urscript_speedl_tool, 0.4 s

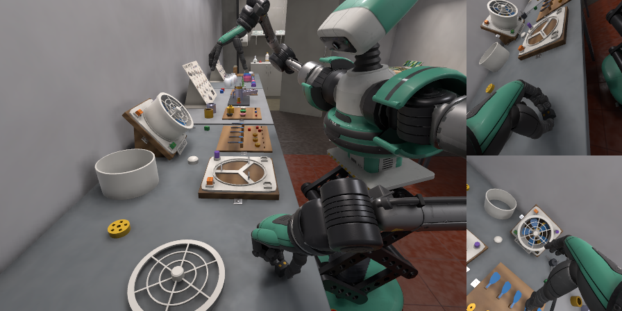R -17 80 909, 0 100 0, -99 0 -11, 96, tips 15 -12 123, 21 106 124, 4 106 125, -13 107 122, -28 104 102. L 85 364 299, 1 100 1, 49 0 -87, 19, tips 15 -30 125, 24 -64 126, 7 -64 126, -10 -40 66, -21 -39 60. Camera 1237, -1 43 90, 100 1 0

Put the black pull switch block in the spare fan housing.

speedl(in_tool([0.000, 0.000, 0.000, 0.00, 0.00, 0.00]), a=5) # right
rq_move(0) # right
set_thumb([0.000, 0.000, 0.000]) # right
set_index([0.000, 0.000, 0.000]) # right
set_middle([0.000, 0.000, 0.000]) # right
set_ring([0.000, 0.000, 0.000]) # right
set_little([0.000, 0.000, 0.000]) # right
speedl(in_tool([0.000, 0.000, 0.000, 0.00, 0.00, 0.00]), a=5) # left
rq_move(255) # left
set_thumb([0.005, -0.045, -0.015]) # left
set_index([-0.005, 0.022, -0.007]) # left
set_middle([-0.002, 0.022, -0.010]) # left
set_ring([0.000, 0.001, -0.008]) # left
set_little([-0.001, 0.000, -0.008]) # left
